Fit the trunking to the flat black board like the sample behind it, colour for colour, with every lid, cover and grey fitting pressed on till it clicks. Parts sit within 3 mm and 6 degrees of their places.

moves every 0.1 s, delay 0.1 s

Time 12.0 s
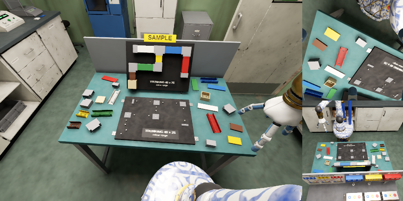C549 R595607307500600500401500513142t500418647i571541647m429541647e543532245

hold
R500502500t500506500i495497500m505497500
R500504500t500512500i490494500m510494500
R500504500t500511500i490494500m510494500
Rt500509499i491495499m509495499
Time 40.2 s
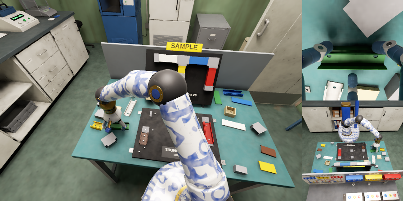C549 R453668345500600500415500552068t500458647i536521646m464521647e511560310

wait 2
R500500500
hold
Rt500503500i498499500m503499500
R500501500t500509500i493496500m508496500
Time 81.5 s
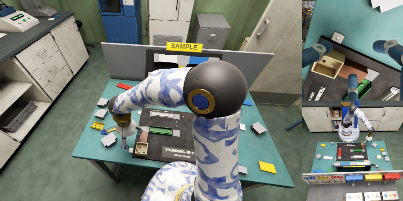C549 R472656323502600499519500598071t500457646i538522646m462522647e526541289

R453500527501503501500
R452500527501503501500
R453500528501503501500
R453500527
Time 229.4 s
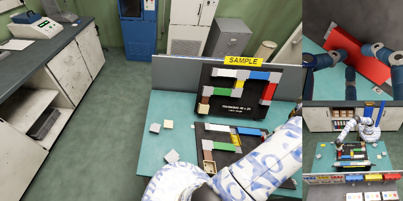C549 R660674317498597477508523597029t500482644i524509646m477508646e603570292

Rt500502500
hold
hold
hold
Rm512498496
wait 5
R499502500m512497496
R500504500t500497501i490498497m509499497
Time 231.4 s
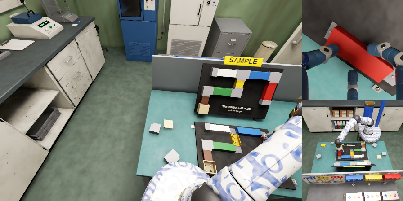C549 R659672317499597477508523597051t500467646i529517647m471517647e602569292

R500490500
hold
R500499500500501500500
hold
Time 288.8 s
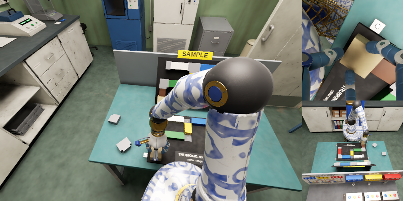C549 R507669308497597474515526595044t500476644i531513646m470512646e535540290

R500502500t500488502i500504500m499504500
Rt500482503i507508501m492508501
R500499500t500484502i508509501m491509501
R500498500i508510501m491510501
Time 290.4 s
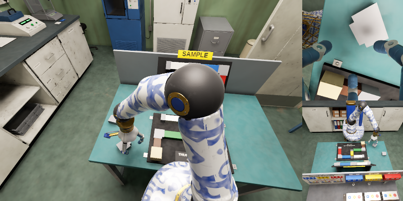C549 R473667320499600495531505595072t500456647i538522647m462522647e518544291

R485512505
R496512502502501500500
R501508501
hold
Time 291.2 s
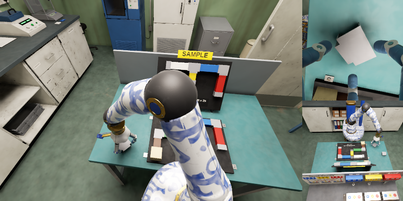C549 R466672322500600500534500594073t500456647i538522647m462522647e510548293

R500512500
R500513500
R500511500
R500507500
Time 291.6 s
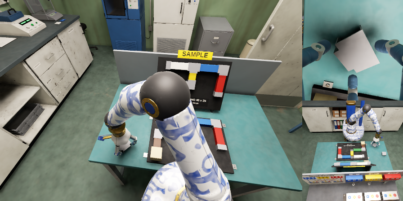C549 R466678322500600500534500594076t500454647i540523647m460523647e508550294

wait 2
R500500500
hold
Rt500503500i498498500m502498500
R500501500t500509500i493496500m507496500
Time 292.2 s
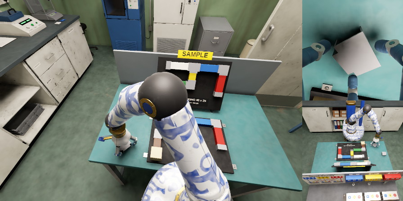C549 R466679322500600500534500594076t500454647i540523647m460523647e507551295

R500502500t500512500i490494500m511494500
R500502500t500512500i489494500m511494500
Rt500501500i500499500m507496500
Rt500508498i489493497m509495497
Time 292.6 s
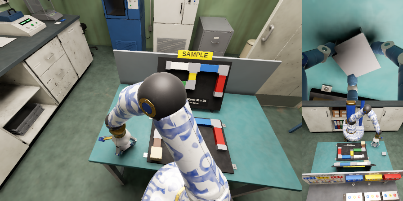C549 R466679322500600500534500594059t500464647i534520647m468518647e507551295

Rt500516494i478487491m519491492
Rt500523491i469482486m526487488
Rm524489489
Rt500520493m524490490
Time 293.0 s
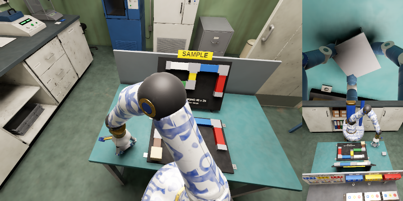C549 R466680322500600500534500594054t500467646i534520646m470515646e507551295

Rt500519493i472482488
Rm525490490
hold
hold
R500490500
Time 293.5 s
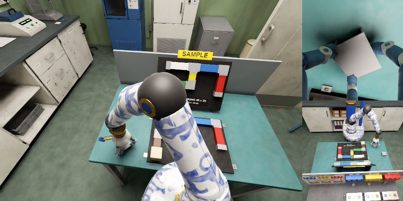C549 R466680322500600500534500594054t500467646i534520646m471516646e507551295

R501480500i472482488m525491490
R508472503500501500500
R518469507500504500500
R533474513500509500500
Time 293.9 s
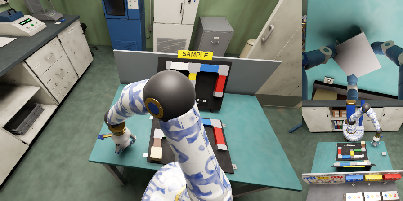C549 R467672323500600501535499594054t500467646i534520646m471516646e511547292

R546483518500512500500
R552491521500513500500m525492490
R555497522500514499500
R555499522500515499500
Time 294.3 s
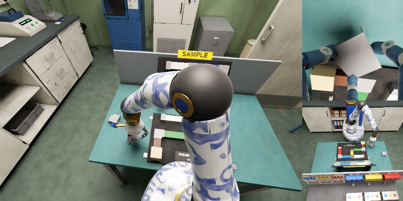C549 R485664330499600501549499587054t500467646i534519646m471516646e522541288

R554500522500515499500
R555500522500514499500
R555500522500514499500
R554499521501514499500
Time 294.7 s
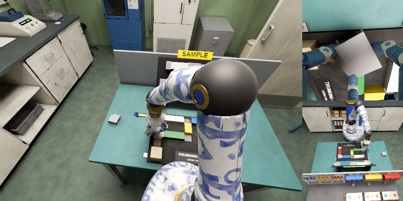C549 R509664340500600501567499574054t500467646i535519646m472517646e531540289

R554499521501514499500
R554500522501514499500
R553500522501514499500m524493491
R549500519500513499500e518506512
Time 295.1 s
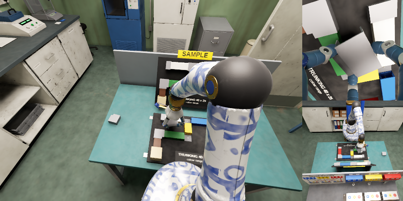C549 R533664349501600502582498558054t500467646i535519646m472517646e538541293

R545501517500512499500
R537504515501510499500
R528507512501507499500
R516511506501504499500t501517494
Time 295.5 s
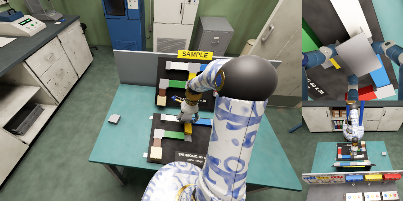C549 R552665357501600501591498542054t500468646i535519646m472517646e545544298

R506513502
R500508500
hold
hold
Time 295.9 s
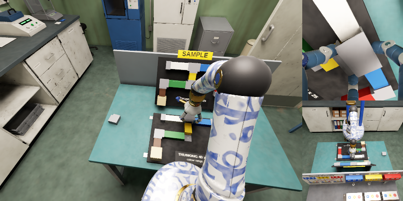C549 R556669359502600502592497539054t500467646i535519646m472517646e547547302

hold
R500501500501502500500
R500503499501503501500t501517494i470483488m522493492
R500504499
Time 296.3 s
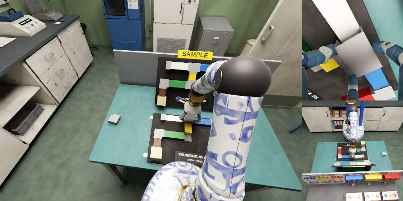C549 R556669359502600503593497538054t500467646i535519646m472517646e546546302

R500504500
R500505500
R500505500
R500503500
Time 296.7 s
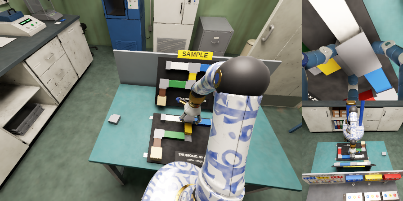C549 R556671358502600503593497536054t500467646i535520646m472517646e547547303

R500501500
hold
hold
R500504500
R500509500t501516494i470484487m522494492
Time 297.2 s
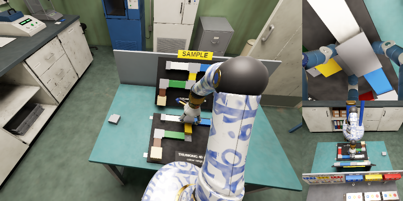C549 R556672358502600503593497536054t500467646i535520646m472517646e547548304

R500510500
R500509500
R500509500
R500510500
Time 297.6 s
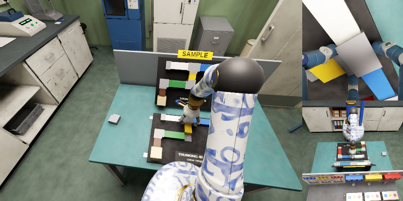C549 R556676358502600503593498536054t500468645i535520646m472517646e547550306

R500511500
R501513500t500518494i471483489m523485490
hold
hold
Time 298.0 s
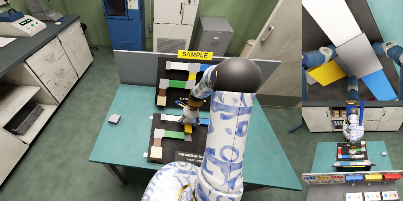C549 R556678359502600504593497536054t500468645i535520645m472517645e547550308

R500506500
R500501500
R500499500
R500497500
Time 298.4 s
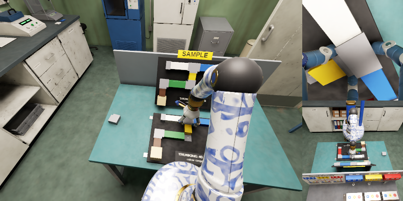C549 R556677358501600503593498536054t500468645i535520646m472516645e547550307

R500497500
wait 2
Rt500510497i485492496m512493496
Rt500500499i499500500m501500500
Rt500499500i501500500m499500500
R500496500t500499500i501501500m499501500
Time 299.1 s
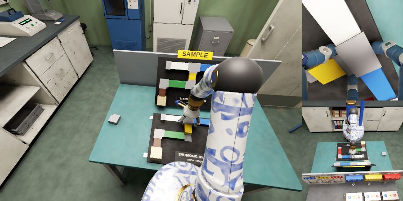C549 R556677358501600503593498536056t500466646i535520646m471517646e547550307

R500492500t500498500i501501500m499501500
R499487500t500498500i502501500m498501500
R494482500t500492500i505503500m493504500
R486480500500498500500i503502500m493504500
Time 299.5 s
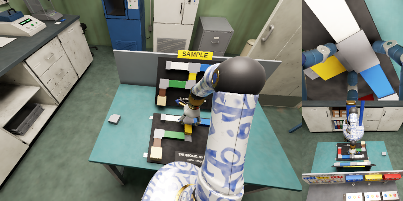C549 R556674358502600503593497536061t500463646i537521646m469518646e547548305

R469486502500495500500i501501500
R453494503499492500500i498499500
R444499504499491500500
R441500504499491500500
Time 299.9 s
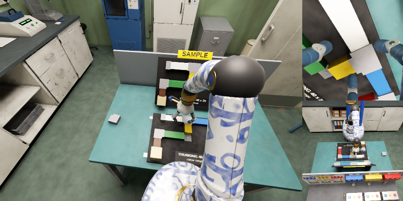C549 R543668359502600503590497543072t500457646i540523646m462521646e541546301

R440499505500491501500
R439500504500490501500t500500501
R440500504499490501500
R439500504499490500500
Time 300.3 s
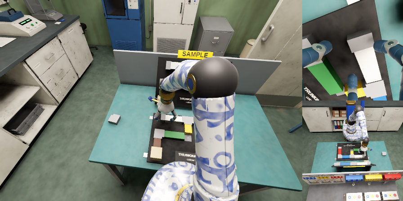C549 R517668361501600502583498555072t500456646i539522647m462521646e531548303

R439500504500490500500
R439500504500490501500
R440500504500490501500
R441500504500490501500
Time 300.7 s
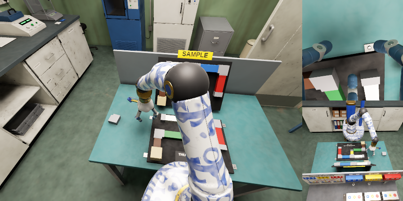C549 R491668363501600501574499567072t500456647i539522647m462521646e519553306

R441500504500490501500
R440499503500491500500
R445500503500491500500e476524508
R450500503500492501500
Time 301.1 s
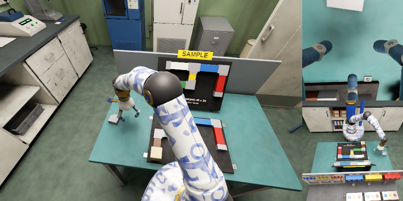C549 R464668364501600500563499577072t500456647i539522647m462521646e507562309

R459502503500493501500
R467506502501494501500
R480510501
R492512501500499501500
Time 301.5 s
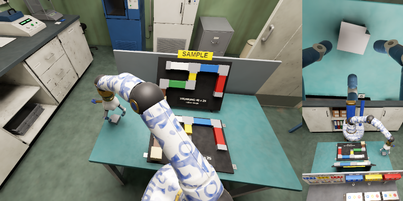C549 R446669366501600500554500584072t500456647i539522647m462521646e498573312

R498508501
hold
hold
hold
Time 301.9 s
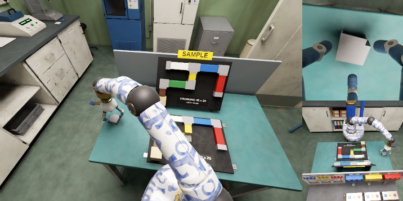C549 R443672366500600500554500584072t500456647i539522647m462521646e496576313

R501503500t500502500i498499500m502500501
R501508499t500506499i493496499m507497499
R501512500t500502500i498499500m502499500
R500514500t500499500
